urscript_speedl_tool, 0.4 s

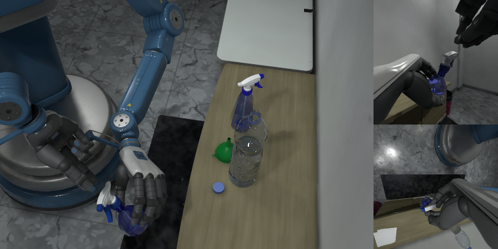R -235 864 497, 67 59 -45, -25 76 60, 36, tips 21 38 177, 34 95 179, 8 95 178, -14 57 94, -31 55 85. L -151 1026 488, -12 50 -86, -64 62 45, 66, tips 21 -22 177, 30 -107 178, 6 -111 178, -18 -106 173, -39 -106 155. Camera 1151, 0 79 61, 100 0 0

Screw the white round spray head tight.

speedl(in_tool([-0.009, 0.000, 0.011, -0.80, -0.31, -1.36]), a=5) # right
rq_move(188) # right
set_thumb([0.000, 0.000, 0.000]) # right
set_index([0.000, 0.000, 0.000]) # right
set_middle([0.000, 0.000, 0.000]) # right
set_ring([0.000, 0.000, 0.000]) # right
set_little([0.000, 0.000, 0.000]) # right
speedl(in_tool([-0.001, 0.000, 0.000, 0.00, 0.00, 0.00]), a=5) # left
rq_move(159) # left
set_thumb([0.000, 0.000, 0.000]) # left
set_index([0.000, 0.000, 0.000]) # left
set_middle([0.000, 0.000, 0.000]) # left
set_ring([0.000, 0.000, 0.000]) # left
set_little([0.000, 0.000, 0.000]) # left
